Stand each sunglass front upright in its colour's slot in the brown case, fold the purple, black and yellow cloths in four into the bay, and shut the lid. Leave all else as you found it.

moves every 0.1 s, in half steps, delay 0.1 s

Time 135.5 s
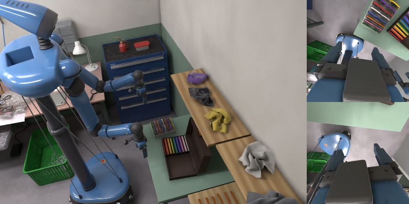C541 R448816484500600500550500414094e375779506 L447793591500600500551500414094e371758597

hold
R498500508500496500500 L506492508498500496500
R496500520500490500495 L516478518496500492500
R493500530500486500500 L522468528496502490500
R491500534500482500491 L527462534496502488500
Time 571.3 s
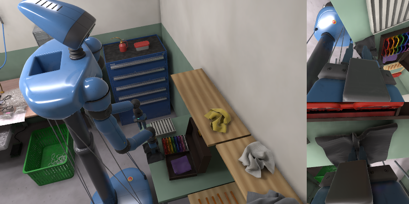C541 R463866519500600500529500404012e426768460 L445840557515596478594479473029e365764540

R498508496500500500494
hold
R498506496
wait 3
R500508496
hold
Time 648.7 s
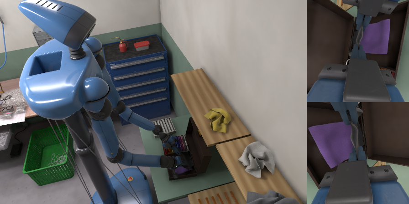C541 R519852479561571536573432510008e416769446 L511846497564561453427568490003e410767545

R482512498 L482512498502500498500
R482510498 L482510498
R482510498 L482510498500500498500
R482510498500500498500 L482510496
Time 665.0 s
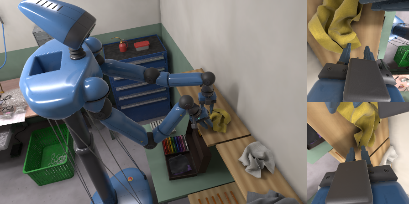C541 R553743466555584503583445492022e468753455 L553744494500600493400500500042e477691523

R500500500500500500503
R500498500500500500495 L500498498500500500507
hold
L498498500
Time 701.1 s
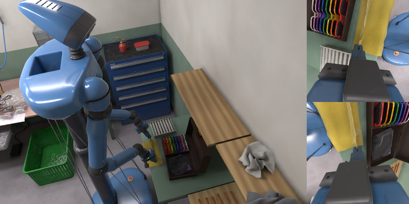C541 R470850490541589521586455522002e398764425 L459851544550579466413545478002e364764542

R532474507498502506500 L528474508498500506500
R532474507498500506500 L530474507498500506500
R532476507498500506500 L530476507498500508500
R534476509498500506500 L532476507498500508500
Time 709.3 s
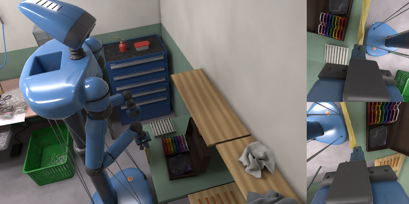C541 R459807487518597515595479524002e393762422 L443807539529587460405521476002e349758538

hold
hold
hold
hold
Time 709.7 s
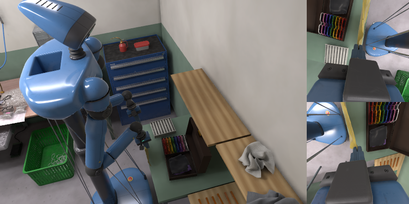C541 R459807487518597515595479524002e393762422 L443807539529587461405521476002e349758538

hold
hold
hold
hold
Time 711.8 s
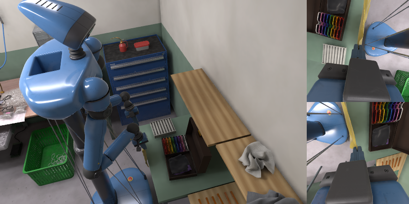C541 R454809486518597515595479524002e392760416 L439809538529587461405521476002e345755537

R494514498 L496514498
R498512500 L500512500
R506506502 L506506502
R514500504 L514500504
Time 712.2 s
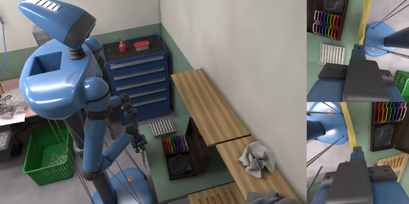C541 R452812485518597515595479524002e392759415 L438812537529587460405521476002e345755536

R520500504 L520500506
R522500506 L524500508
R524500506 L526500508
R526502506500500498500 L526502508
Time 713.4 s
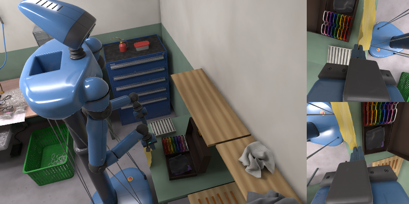C541 R469815489520597515594477524002e397765429 L455816542531586460406523476002e361763542

R524524506 L526524506
R522526506500500498500 L524526508
R520526506 L522526508500500498500
R520526506500500498500 L522526506
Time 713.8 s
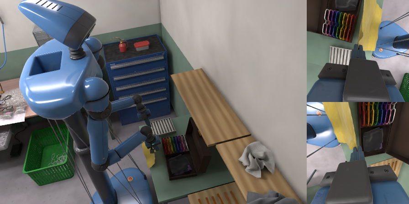C541 R475822491521597516594476524002e400766433 L462822544531586461406524477002e367766544

R520526504 L524524506
R520526504 L522524506502500498500
R520524506502500498500 L520524506
R518522504 L518524506500500498500
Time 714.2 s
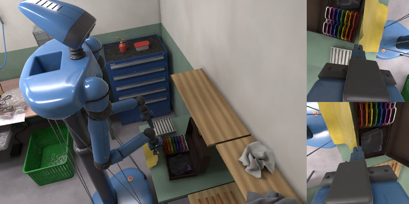C541 R480828492522596516594475524002e403767436 L467828545533586461406525477002e372767546

R516520504500500498500 L520522506
R516520504500500498500 L518520504502498498500
R516518504500500498500 L516518504
R514516504500500498500 L516516504500500498500
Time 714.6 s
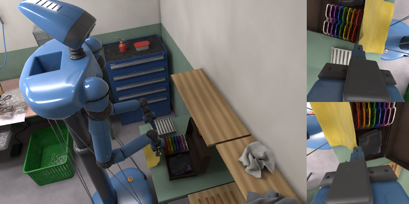C541 R484833493523596516594473523002e405768438 L471833546534586462407527476002e376768547

R512514504 L514514504
R510512502 L510512504
R506508500 L506506502
R500502500
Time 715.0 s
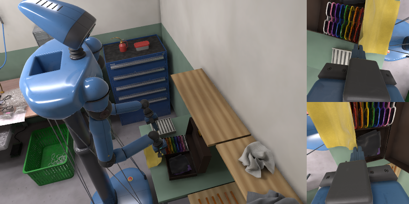C541 R486836493524596516593473523002e407768439 L474836547535586462407527477002e379768548

hold
hold
R496504498500500498500 L496504500502500498500
R494510498502500496500 L494510500502500496500
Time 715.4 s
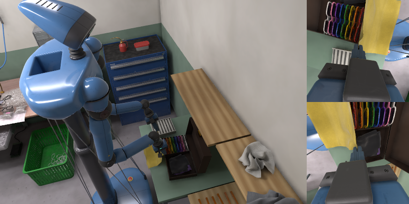C541 R486836493524596516593472523002e406768439 L474836547535586462407528477002e378768547

R492512498502500496500 L492512498500500496500
R490510498502500496500 L492510498500500496500
R490512498500500496500 L492512498502500496500
R488514498500500496500 L490512498502500494500
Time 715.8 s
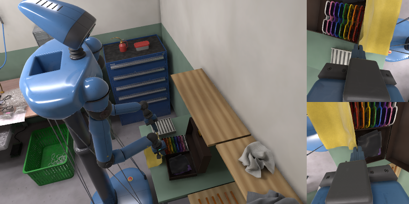C541 R484838493527595518592469523002e404768437 L472839546537585462408531477002e376768547

R486512498502500496500 L486514498
R484512496502500494500 L486514498502500496500
R482512496 L486512496502500494500
R482512496502500496500 L484512496
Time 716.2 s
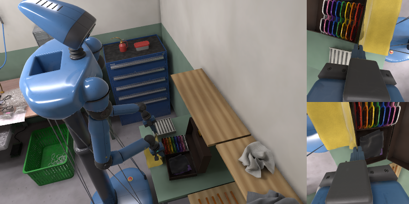C541 R482841493530594518591466523002e402767435 L470842546540584463409534477002e373767546

R482512496502500494500 L482512496502500496500
R478512496 L482512496502500494500
R478512494502500496500 L480512496
R478512494502498496500 L480510496500498496500
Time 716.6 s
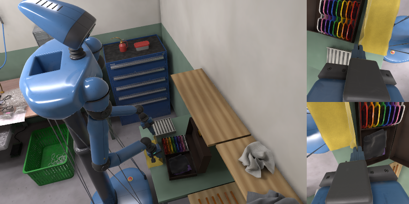C541 R477844492534592519590462522002e399766430 L465845545543583464410538478002e369766544

R478512494500498496500 L480510496502500496500
R478512494500500496500 L478512496502500496500
R476512494 L480514496500500496500
R478512494502500496500 L480514494
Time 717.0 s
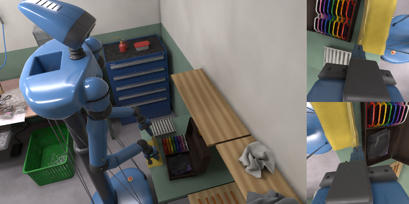C541 R472847490536591519589460522002e397764426 L461847544546581465411540478002e365765543

R478514496 L480514494502500496500
R478516494502500496500 L480514496
R480516494 L480516496500500498500
R480514494500500498500 L480516496500500498500
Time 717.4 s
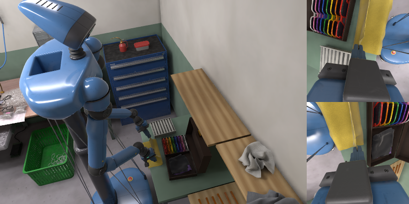C541 R467851489539590520588457522002e397763422 L456851543548581465412543478002e362764541

R480514496500500498500 L482514496502500496500
R480516496502500496500 L482514496
R480516494 L482516496500500498500
R480514494500500498500 L482514496500500498500
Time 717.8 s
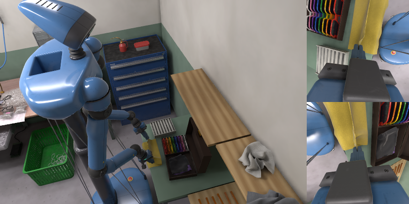C541 R462854488541589521587455522002e398762418 L452854542549580465413545479002e360763540

R482514496500500498500 L484514496502500498500
R484514496 L484514496502500496500
R484512496500500498500 L484514496
R484512496500500496500 L486514496
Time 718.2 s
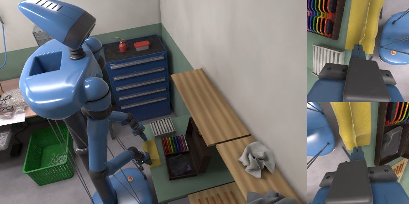C541 R458857487542588521586454521002e401762416 L448858541551579466414547479002e359762539

R484512496 L488512496500500498500
R486512496 L486510496
R488512496502500498500 L486510498
R488510496 L490510498500500498500
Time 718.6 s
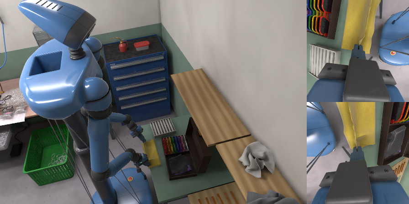C541 R455860486544587521585452521002e404762414 L445860540552578466415547479002e358762538

R488508496 L490510498
R490508498 L490508498
hold
hold
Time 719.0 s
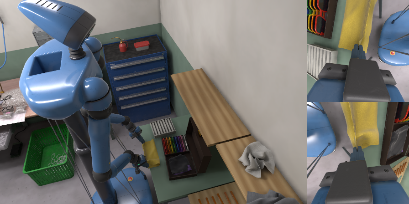C541 R453862486544587522585452521002e406762413 L443862540553578466415548479002e358762538

hold
hold
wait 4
R502500498500500498515 L500500500502500500507
R502502498500500498516 L500500500502500500516
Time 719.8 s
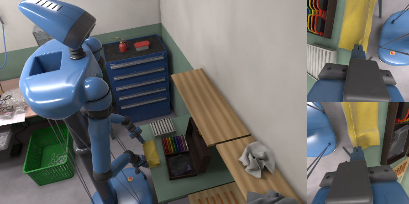C541 R453862486544587522585452521002e406762413 L443862540553578466415548479002e358762538

R504502498500500500500
R504500498 L500498500
R502488494500500504500 L496488502502498506500
R500476490498500510500 L492478506504496512500
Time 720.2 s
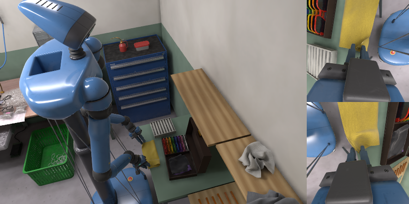C541 R454862485544587522585452521018e404762413 L443862540552579467415548479018e357761538

R500466486498500512500 L492470510506496516500
R504462486498500514500 L494464512508496518500
R508460482496500516500 L498460516510494520500
R512458482498498516500 L500460518512494522500
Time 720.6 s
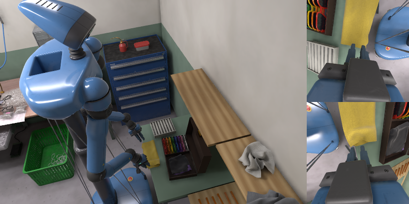C541 R454854482535591520589461522018e394760414 L442855542543586473410538479018e352760541

R514460482498498516500 L502462518510494522500
R514464484498498514500 L504464518508494520500
R514468486498498512500 L504468516508494518500
R512474488498500510500 L504474512508496514500
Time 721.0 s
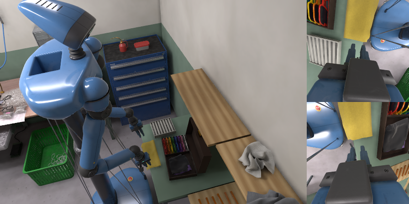C541 R456847479525595520593471523018e386759420 L442847546531593481406527477018e352760544

R506486494498500506500 L504486506504498508500
L502496500
R500500498
hold
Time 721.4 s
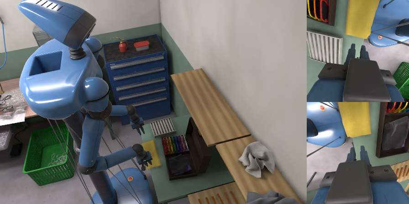C541 R458843477520596519594476524018e384759424 L443844548525596485405521476018e353761546

hold
R502500506500494502503 L500500494500494500506
R506498514500486502507 L500500490498488500500
R508498518498482502500 L500500486496484500500
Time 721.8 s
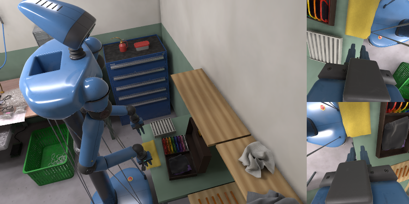C541 R458843477519596519594476525018e384760424 L443844547525596485406521474018e353761547

R508498518498480504511 L500502484496482500510
R510496520498478504500 L500502484496480500500
R510496522498476504504 L500500482496478500505
R510498524498474506500 L500500480496476502500
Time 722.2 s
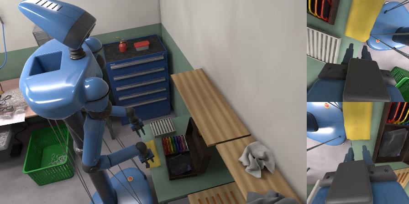C541 R460843481514597521589479540029e388762427 L443844544527595486410520461028e352760551

R510498526496474506505 L500502480496476502505
R510498526496472506500 L502502478496474500500
R510498526498470506506 L500502478496472500505
R510498528498470506500 L500502476494472500500
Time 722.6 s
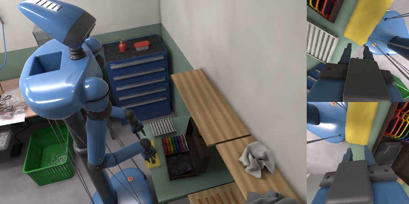C541 R463842488504598520578484560044e397766432 L443844538529595490421518442043e353760560

R511498530498470506506 L500502476494472500506
R511498530496468506500 L500502476494470502500
R509498532496466506506 L502502474494468502506
R509500532498466506500 L504502474494468500500
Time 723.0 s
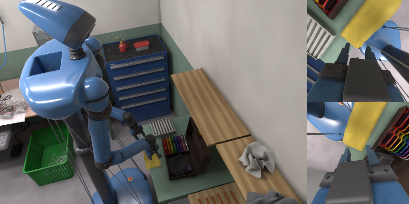C541 R465842494495598518562489578056e406768438 L443845533530595492436514425055e356761567

R509502532498466506506 L502502474494468500506
R507502532496466506500 L500502474494468502500
R505504532496466508506 L502502474494468502506
R501506534496466508500 L504502472494468500500
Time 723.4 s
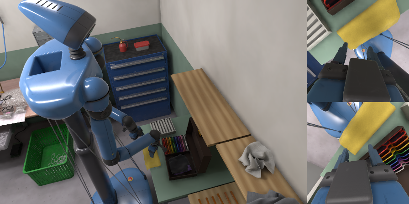C541 R466842502486598513539494592068e416769445 L443845527531595496457511411067e363762571

R499508532498466506500 L504504474496468502503
R499510530498466506500 L506504474494468502500
R496514528496466506500 L506504474494468500500
R494518526496466506500 L506502476494470500500
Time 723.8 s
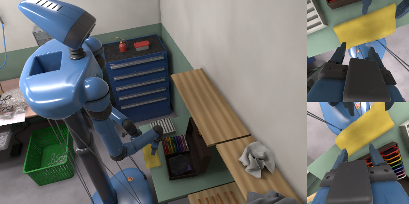C541 R466844508479598507517497598068e422769450 L444846522531595500477507403070e368764571

R494522524498468506505 L506504478494470502500
R496524518498468506500 L508508478496470502500
R498526514498470506500 L508512480496470502500
R498526512498476506500 L506514482494472500500
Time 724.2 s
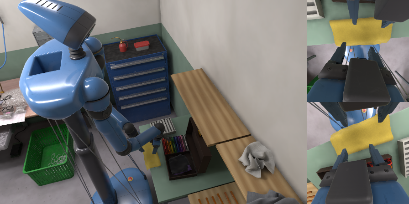C541 R465850513473596497488500599068e430767460 L446848516530595504503503400070e376766567

R498526508498482504500 L506514484494474500500
R500528508500490500497 L504516488496480502500
R500526506 L502518490498486500500
R498524504500500500500 L502520494
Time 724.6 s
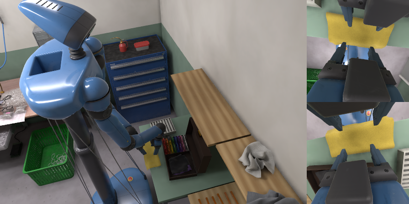C541 R465856515472596493477500597073e434766465 L447851514529596506520500402070e379767565

R500524504 L502518496
R500522502 L502516498
R500520500 L502516498
R500518502 L500514500
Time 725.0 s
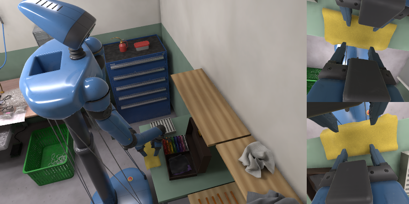C541 R465862516472596493477500597070e437765468 L447856512529595507523500403070e381768563

R500516500 L500510500
R500508500 L500506500
hold
R500500500
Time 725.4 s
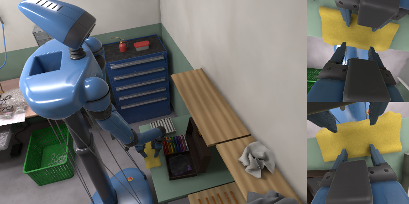C541 R465864516472596493477500597070e438764470 L447858512529595507523500403070e382768562

hold
hold
R500500500
hold
R500502500
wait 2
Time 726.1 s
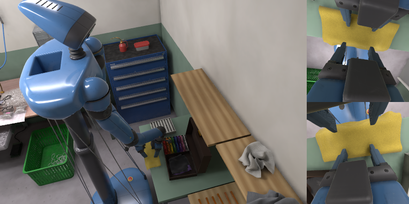C541 R465865516472596493477500597070e438764470 L447858512529595507523500403070e382768562

R500500500
R504502500
R506502502
R508502502
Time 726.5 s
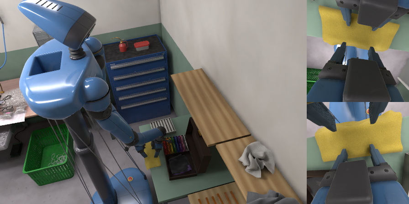C541 R465865516472596493477500597070e439764471 L447858512529595507523500403070e382768562

R512502502
R514502504
R512502504
R512502502
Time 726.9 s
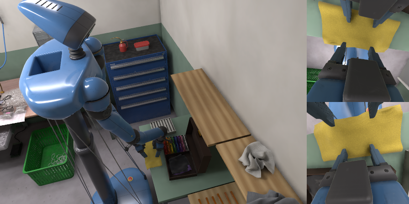C541 R468865517472596493477500597070e441762473 L447858512529595507523500403070e382768562

R514502502
R512502504
R510502502
R510502502
